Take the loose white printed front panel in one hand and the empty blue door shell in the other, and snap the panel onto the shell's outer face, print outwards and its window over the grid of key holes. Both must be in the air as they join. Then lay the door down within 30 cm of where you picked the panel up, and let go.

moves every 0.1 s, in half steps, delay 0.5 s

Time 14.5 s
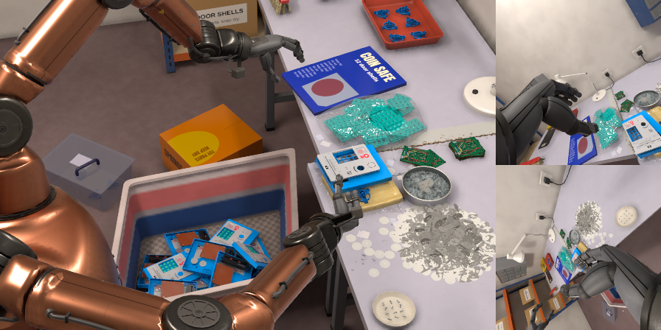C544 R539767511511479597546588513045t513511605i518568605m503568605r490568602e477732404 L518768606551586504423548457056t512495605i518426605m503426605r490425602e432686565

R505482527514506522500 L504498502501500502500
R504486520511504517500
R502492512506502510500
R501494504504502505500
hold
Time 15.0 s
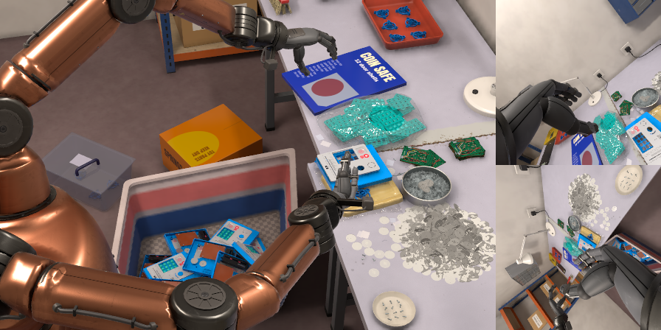C544 R541761521525469592521594526045t513511605i518568605m503568605r490568602e479731411 L533766608542590507415542468056t512495605i518426605m503426605r490425602e438694565

R497500500500500500500
hold
R500498500
hold
R500500500 L497500500
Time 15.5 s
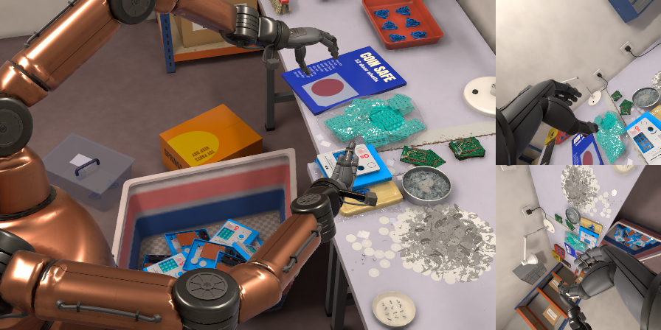C544 R542758524531466588512594532045t513511605i518568605m503568605r490568602e480731415 L533766608542591507415542468056t512495605i518426605m503426605r490425602e438694565

R499508498e500510500 L497506500e495508504
R499516498e499520498 L500516500e497518505
R500526500e500528500 L500526500e498528501
R500532500e500534500 L500532500e500534500
R498542501e500542500 L499542498e502542499
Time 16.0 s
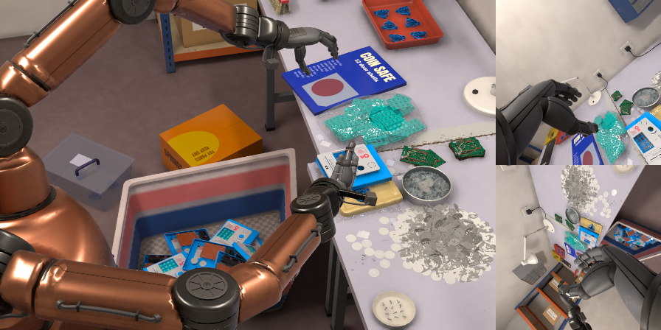C544 R542758524531466589511594532045t513511605i518568605m503568605r490568602e480731415 L533766608542591507415542468056t512495605i518426605m503426605r490425602e438694565

R498548501e500548500 L499548498e503546500
R500554500e498552501 L499554498e504550499
R500550500e500550500 L500550500e503548500
R499542498e500544500 L500542500e500542500
R499536498e500538500 L498536501e500538500
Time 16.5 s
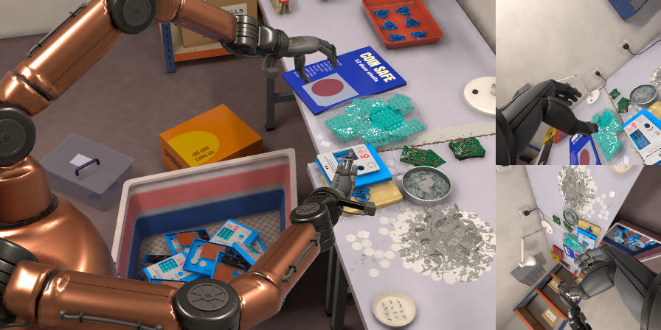C544 R542765524531466589512594532045t513511605i518568605m503568605r490568602e480737415 L533773608542591507415542468056t512495605i518426605m503426605r490425602e438700565

R499534498e500534500 L500532500e500536500
R500534500e500534500 L500532500e500536500
R500538500e500540500 L500538500e500540500
R500538500e500540500 L499540498e500540500
R500540500e500540500 L499540498e500540500
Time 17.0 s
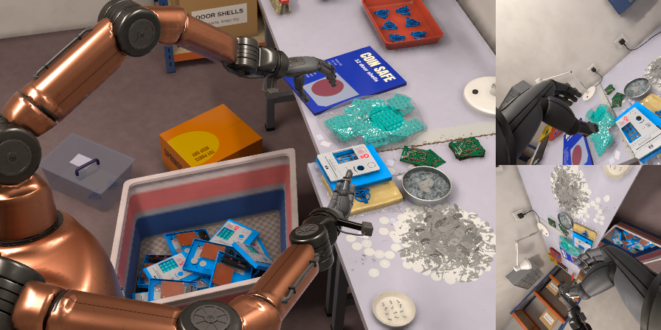C544 R542779524531466589511594532045t513511605i518568605m503568605r490568602e480751415 L533787608542591507415542468056t512495605i518426605m503426605r490425602e438713565

R497538500e500540500 L500538500e500540500
R497538500e500538500 L500536500e500538500
R500536500e500536500 L498536501e500538500
R500538500e500540500 L498538501e500540500
R500540500e500542500 L499540498e500542500
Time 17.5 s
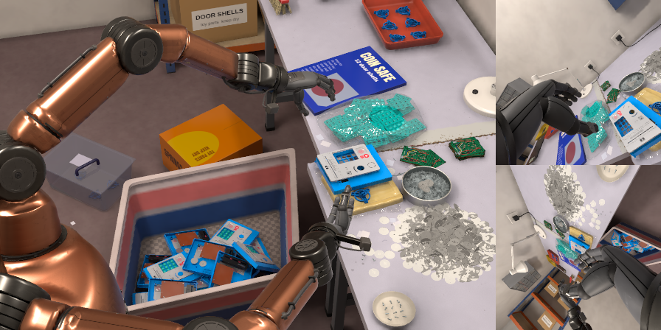C544 R542789524531466589511594532045t513511605i518568605m503568605r490568602e480761415 L533797608542591507415542468056t512495605i518426605m503426605r490425602e438723565

R500540500e500542500 L499540498e500542500
R499542498e500542500 L500542500e500544500
R497542500e500542500 L500542500e500544500
R500544500e500546500 L500544500e500544500
R500542500e500544500 L500542500e500542500
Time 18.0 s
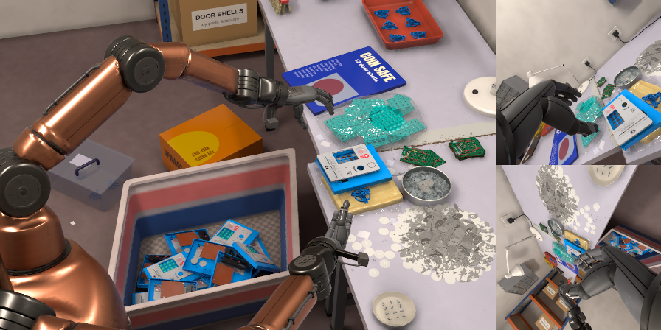C544 R542800524531466589512594532045t513511605i518568605m503568605r490568602e480772415 L533808608542591507415542468056t512495605i518426605m503426605r490425602e438734565

R500540500e500540500 L500540500e500540500
R500536500e500538500 L499536498e500538500
R500534500e500536500 L499532498e497536500
R499526498e502528499 L500526500e496534501
R497518500e502520499 L498518501e497524503
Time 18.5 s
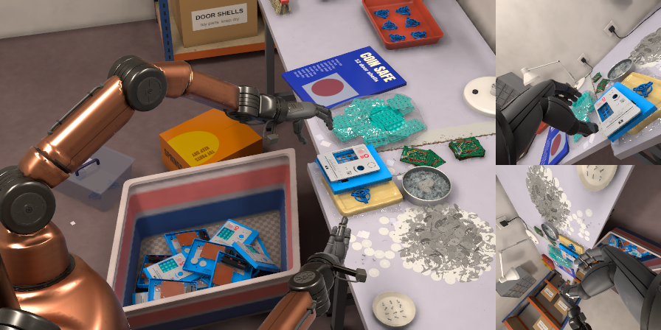C544 R542812524531466589512594532045t513511605i518568605m503568605r490568602e480784415 L533820608542591507415542468056t512495605i518426605m503426605r490425602e438746565

R498508501 L498510501e497510500
R500502500 L499502498
hold
hold
hold
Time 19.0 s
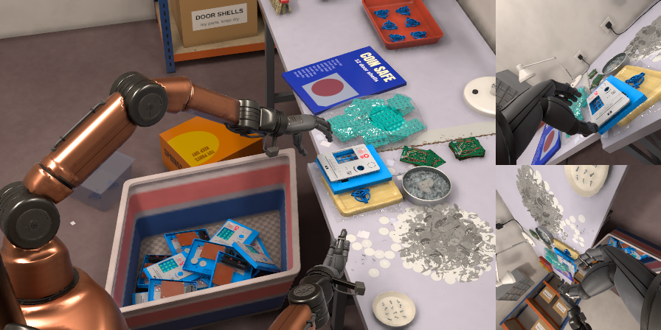C544 R542821524531466589511594532045t513511605i518568605m503568605r490568602e480794415 L533829608542591507415542468056t512495605i518426605m503426605r490425602e438757565

L506506498498502504500
L512510498497502508500
L514512501496500511500e505524509
L515510503498500510500e515522495
L515512503498500510500e530522480
L515512503498502513500e541522462
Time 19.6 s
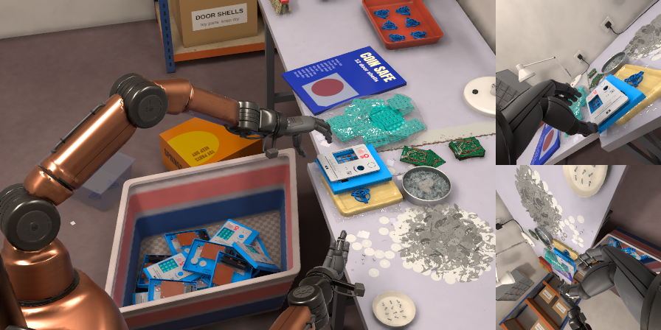C544 R542822524531466589512594532045t513511605i518568605m503568605r490568602e480795415 L533830608542591507415542468056t512495605i518426605m503426605r490425602e438758565

L521514500496502517500
L528516499494502521500
L526516496496500520500
L519512494498500513500
L509506498498500507500
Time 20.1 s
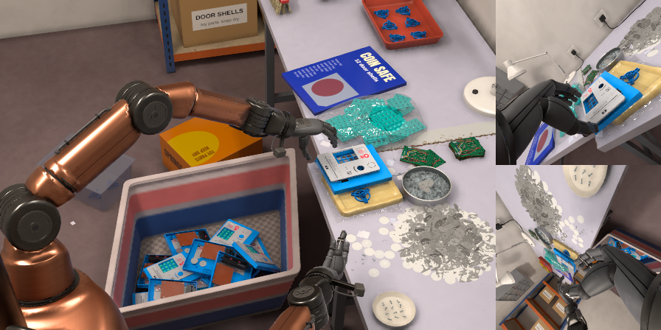C544 R542822524531466589511594532045t513511605i518568605m503568605r490568602e480795415 L537833608534594505411534468056t512495605i518426605m503426605r490425602e441763565

hold
hold
hold
hold
L500508503
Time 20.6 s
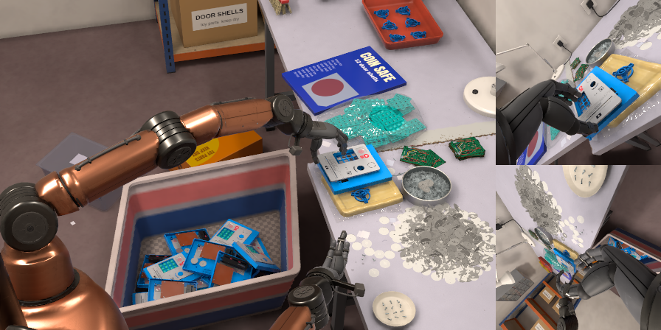C544 R542822524531466589511594532045t513511605i518568605m503568605r490568602e480795415 L542837608519598501407518469056t512495605i518426605m503426605r490425602e452779556

L500520506500500503500
L501526507
L501526504498498501500
L500522500
L499518498
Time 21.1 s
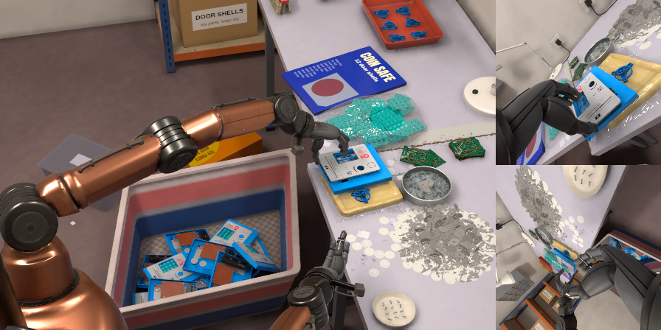C544 R542822524531466589512594532045t513511605i518568605m503568605r490568602e480795415 L543838608517598500407517468056t512495605i518426605m503426605r490425602e452781556

L499516498
L500514500
L502510499
L500510497
hold
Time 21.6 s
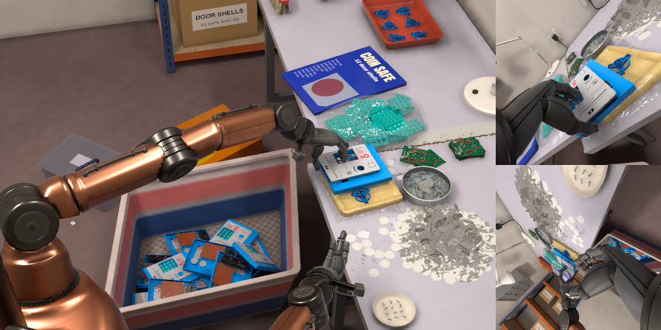C544 R542822524531466589511594532045t513511605i518568605m503568605r490568602e480795415 L543844609516599500407515467056t512495605i518426605m503426605r490425602e451790558

hold
Lt501500500
hold
hold
hold
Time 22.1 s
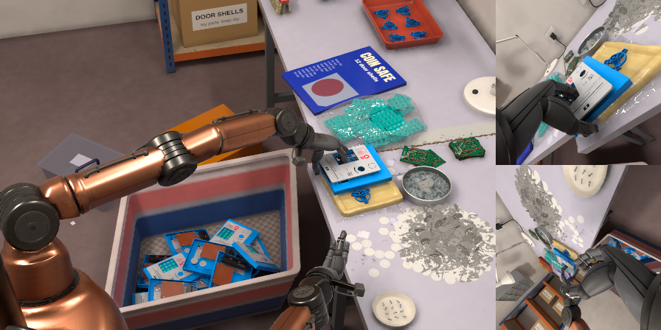C544 R542822524531466589511594532045t513511605i518568605m503568605r490568602e480795415 L543848609516599500407515467057t512495605i518426605m503426605r490425602e451793559

L498498501
hold
hold
hold
Lt500496500i500504500m500505500r500505500
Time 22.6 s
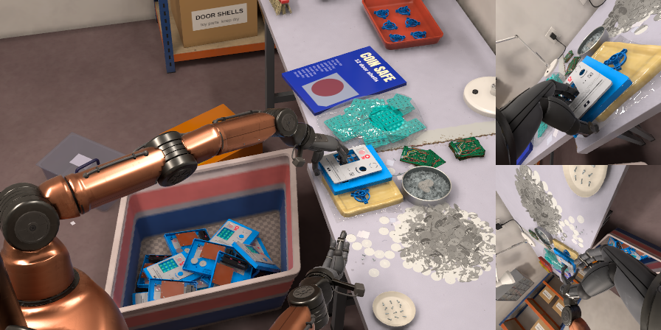C544 R542822524531466589512594532045t513511605i518568605m503568605r490568602e480795415 L543848609516599500407515467057t513496605i518426605m503426605r490425602e451793559

hold
Lt500500499i500504500m500505500r500505500
Lt500503500i500504500m500505500r500505500
Li500505500m499500500r500505500
Li500505500m500499500r500505500
Li500505500r500505500
Lt500491500i500503500m500503500r500503500
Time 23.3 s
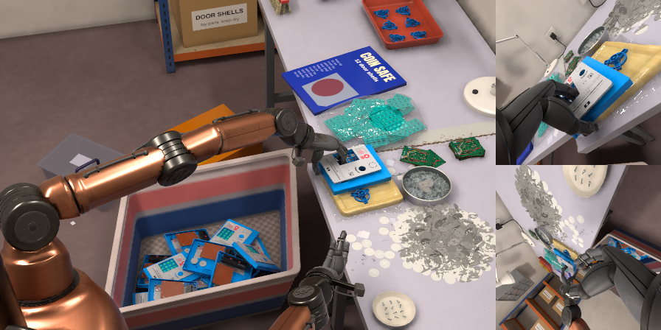C544 R542822524531466589511594532045t513511605i518568605m503568605r490568602e480795415 L543848609516599500407515467052t513493605i518429605m503429605r490429602e451793559

Lt500481499i500506499m500506499
Lt501474497i500510498m500508498r500503499
Lt501477498m500505499
Lt501476497i500513498m500507499
hold
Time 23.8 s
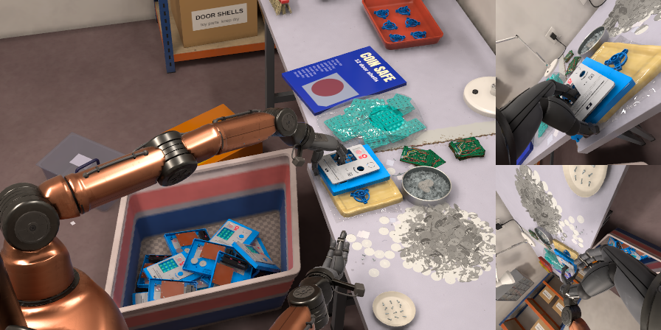C544 R542822524531466589511594532045t513511605i518568605m503568605r490568602e480795415 L543848609516599500407515467052t513497605i518434606m503431605r490435602e451793559

hold
hold
hold
hold
L500490500
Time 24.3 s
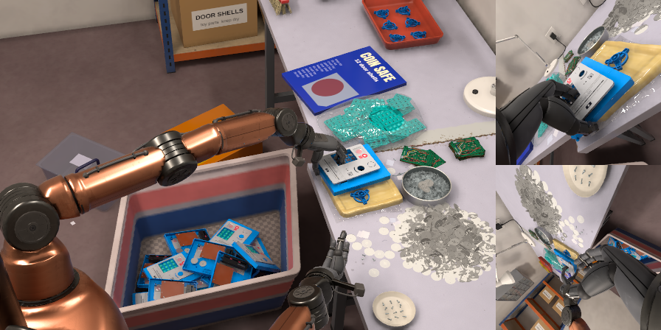C544 R542822524531466589511594532045t513511605i518568605m503568605r490568602e480795415 L543848609516599500407515467047t513494605i518434605m503434605r489435602e451793559

L500478500
L500466500500500500500
L500456500
L498448494500504500500
L497440484500508500500
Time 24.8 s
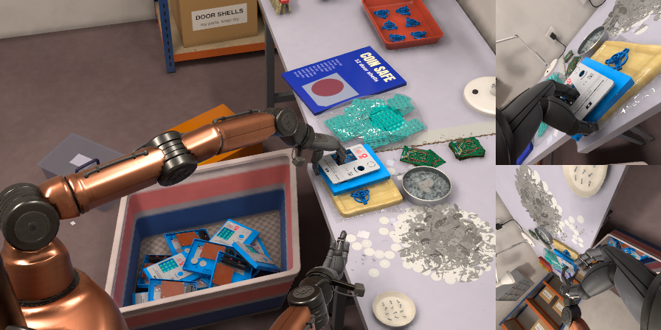C544 R542822524531466589511594532045t513511605i518568605m503568605r490568602e480795415 L543848609516599500407515467047t513494605i518434605m503435605r489435602e451793559

L493448464500516500500
L489464444500522500500t499476497m501506499
L488474431500526500500
L489478428501530502500e492440478
L487482429501530502500e492450481
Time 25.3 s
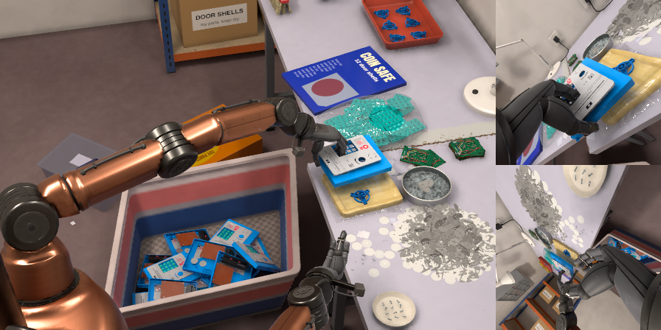C544 R542822524531466589511594532045t513511605i518568605m503568605r490568602e480795415 L543839609516599499406515469047t513494605i518434605m503435605r489435602e451784557

L489482428500528500500e490456485
L489482428500528500500e487460488
L487482429500530500500e490466488
L488482431500530500500
L490484433500526500500
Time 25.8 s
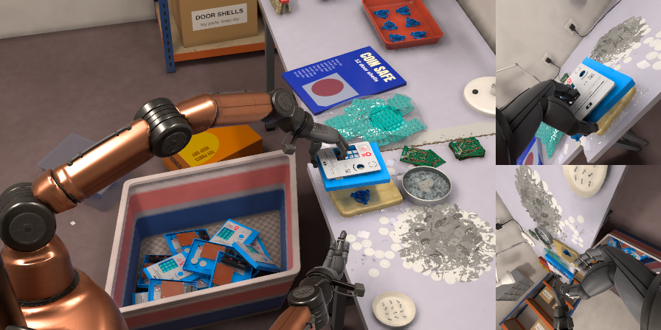C544 R542822524531466589512594532045t513511605i518568605m503568605r490568602e480795415 L540829593515599497402514490047t513494605i518434605m504435605r489435602e450764552

L491486440498522501500
L491488452498520501500
L496490467500514500500
L496494480500508500500
L497496490
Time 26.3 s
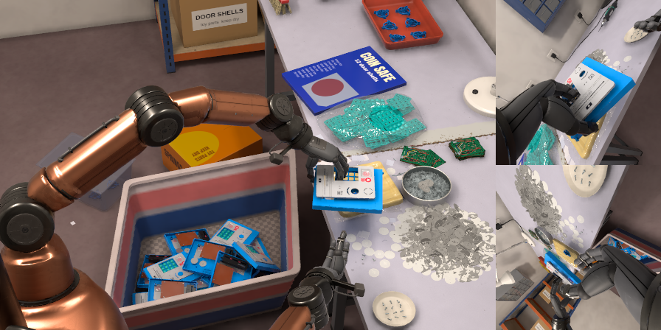C544 R542822524531466589511594532045t513511605i518568605m503568605r490568602e480795415 L538825573514599494403514517047t513494605i518434605m504435605r489435602e447753548

hold
hold
hold
R501500510 Lt501476497m500506499r501503500
R504502523502500499500
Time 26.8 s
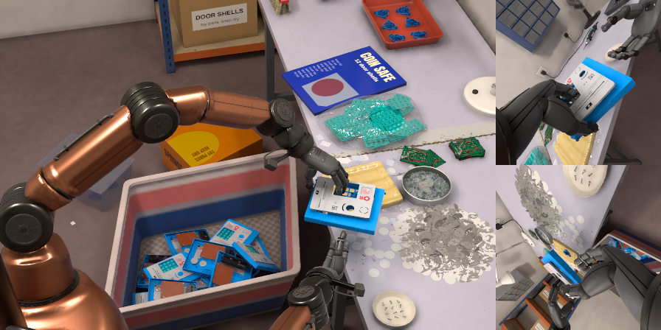C544 R542822524531466589511594532045t513511605i518568605m503568605r490568602e480795415 L536822561512599492406514532047t513494605i518434605m504435605r489435602e446749546

R506504537503500500500
R508504540504502499500
R508502538
R508500530
R505500525
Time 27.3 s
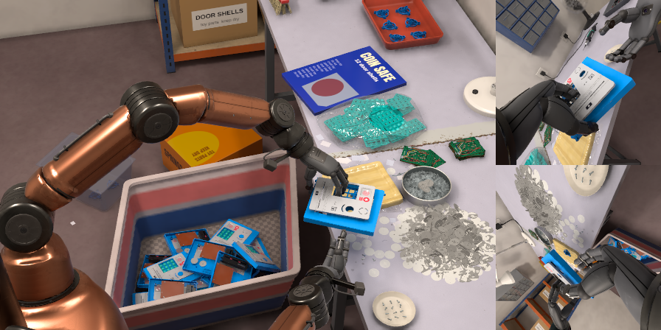C544 R542822526531466589512594532045t513511605i518568605m503568605r490568602e480795416 L536822561512599492406514533047t513494605i518434605m504434605r490435602e446749546

R503500519
R502498512 L500500500500502500500
hold
hold
hold
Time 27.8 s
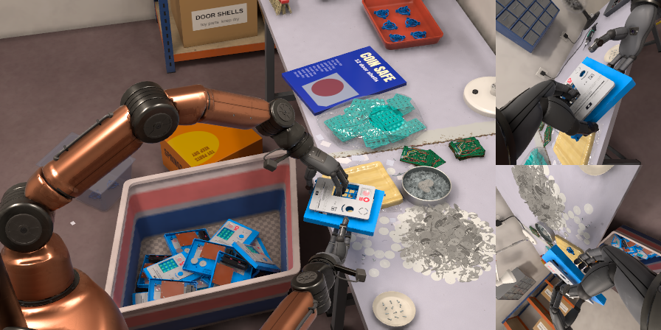C544 R544823536532463588512593534045t513511605i518568605m503568605r490568602e480799426 L536822561512599492406514532047t513494605i518434605m504434605r490434602e446749546

hold
Rt500505500i500495500m500495500r500495500
hold
Rt500505500i500495500m500495500r500495500 Lt502477497
Rt500505500i500495500m500495500r500495500
Rt500504500i500495500m500495500r500495500
Rt500505500i500495500m500495500r500495500
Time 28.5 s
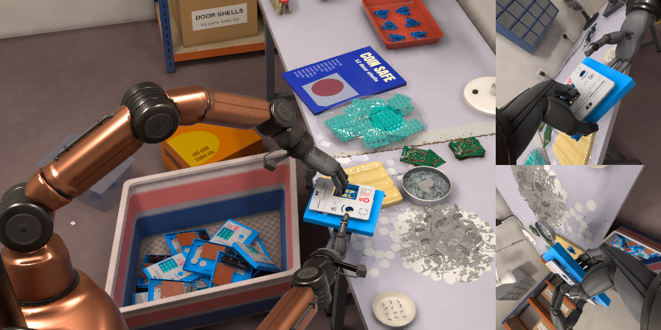C544 R545823538532463588512593534045t513511605i518568605m503568605r490568602e481799429 L536822561512599492407514533047t513494605i518434605m504434605r490434602e446750546

Rt500505500i500495500m500495500r500495500
Rt500505500i500495500m500495500r500495500
Rt500505500i500494500m500495500r500495500
Rt500505500i500494500m500495500r500494500
Rt500506500i500494500m500495500r500494500
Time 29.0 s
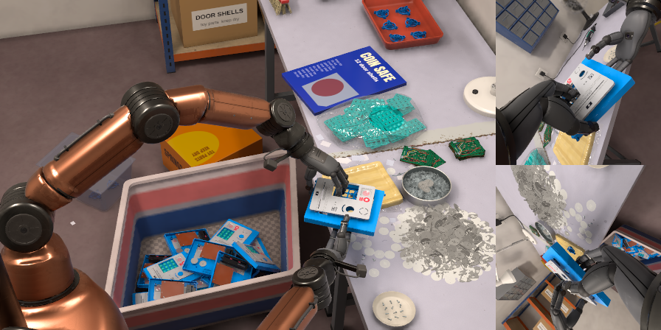C544 R545823538532463588512593534028t513518605i518559605m503559605r490560602e481799429 L536822561512599492407514533047t514494605i518434605m504435605r490435602e446750546

Rt500506500i500494500m500495500r500494500
Rt500506500i500494500m500494500r500494500
Rt499506500i500494500m500499500r500494500
Rt500502499i500497499m500498499r500494500
Rt501515494i499492496m500495497r500497499
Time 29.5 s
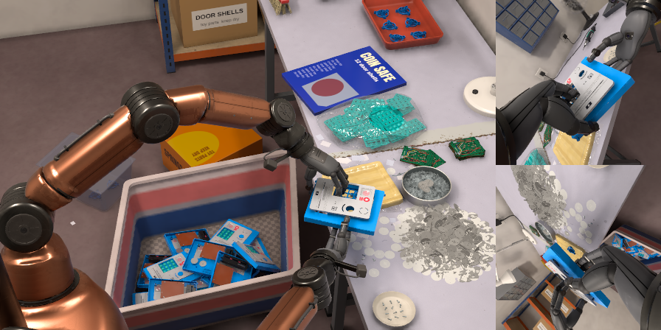C544 R545823538532463588512593534013t513526605i518550606m503552606r490551602e481799429 L536822561512599492407514533047t514494605i518434605m504435605r490435602e446750546

Rt503528486i499485493m500491496r501495498
Rt505535479i498482490m501489494r501493496
Rt505533481 Lt499477497r500504499
hold
Rt503532481r501496498
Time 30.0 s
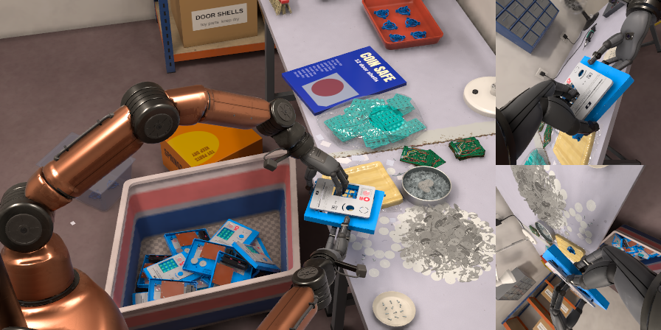C544 R545823538532463588512593534004t513530605i518544606m503548606r489544603e481799429 L536822561512599491407514533047t514494605i518434605m504434605r490435602e446750546

Rt504532481 L498500501
hold
Rt503532481
hold
Rt502532481i498483491
hold
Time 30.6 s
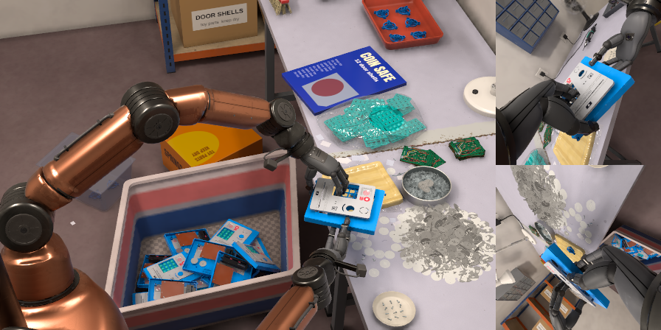C544 R545823538531464588512593534000t514533604i518542604m504547605r489542602e481799429 L536822561512599491407514533047t514494605i518434605m504434605r490435602e446749546

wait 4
Lt499488499i499507499m500503499r500502500
L496500501t500499500i500501500m500501500r500501500
L494502502t500502500i500498500m500498500r500498500
L494502502t500504500i500496500m500496500r500496500
Lt499505500i500492500m500491500r500491500
L497500503t499502500i500492500m500491500r500490500
Lt499498500r499492500
Li500499500m499496500
L499492498i500502500m499498500
L499486498m499501500
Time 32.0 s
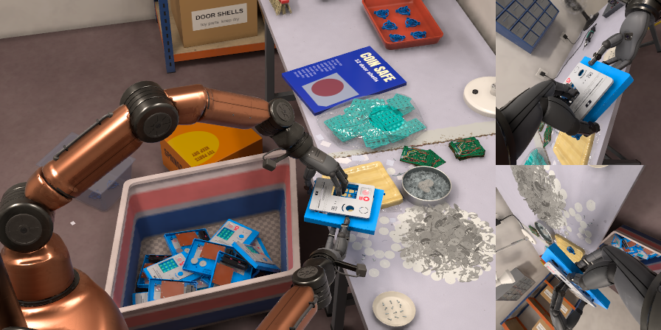C544 R545823538531464588512593534000t514533604i517542604m504547605r489542602e481799429 L536822561512599491407514533053t514496605i518431605m504431605r490432602e446749546

L500480500m500502500r500500499
L500480500m500503500r500501499
L499482498r500502500
L499486498r500502501
L499490498
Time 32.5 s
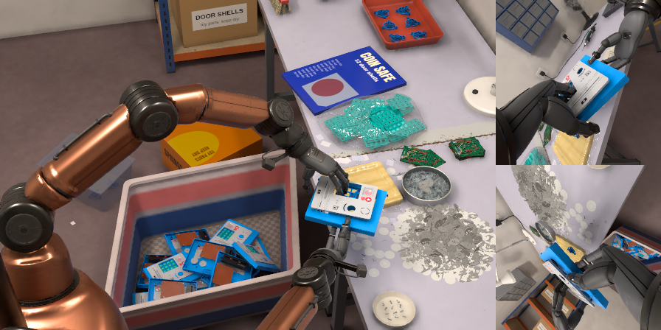C544 R545823538532464588513593534000t514533604i517542604m504547605r489542602e481799429 L535822561512599491407514533061t513497605i518423605m503422605r490422602e445749546

Lr500501500
hold
L500500500
hold
L500500500501498502500
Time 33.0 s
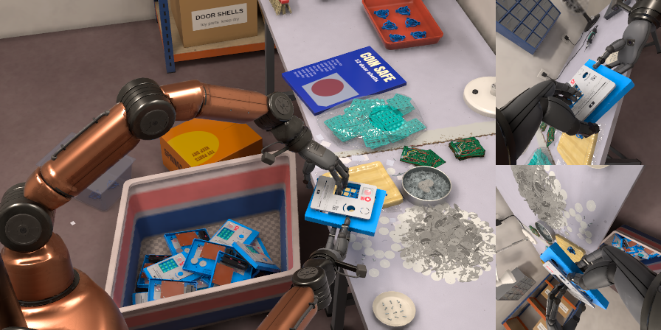C544 R545823538532464588512593534000t514533604i517542604m504547605r489542602e481799429 L535817561512599492407514533059t513496605i518425606m503425605r489423602e444747545

L499498498503496503500
L500498497505498503500
L500500497505498503500
L500500497504496505500
L499500498504496505500
L499498498505498503500
L500500497505498503500
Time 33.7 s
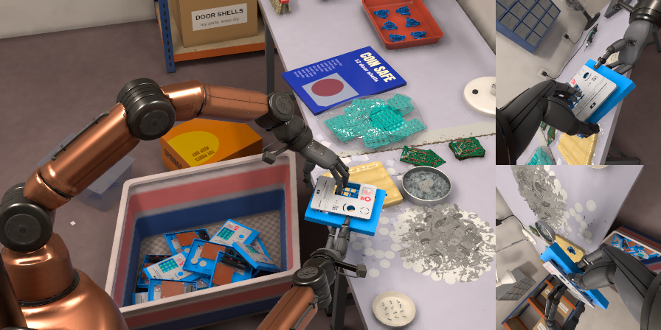C544 R545823538532464588512593534000t514533604i517542604m504547605r489542602e481799429 L535817561511599492406513532059t513496605i518425606m503425605r489424602e445746544

L500500497505496506500
L500500500505496506500
L500498497505498503500
L499498498505496503500
L500498497504496505500
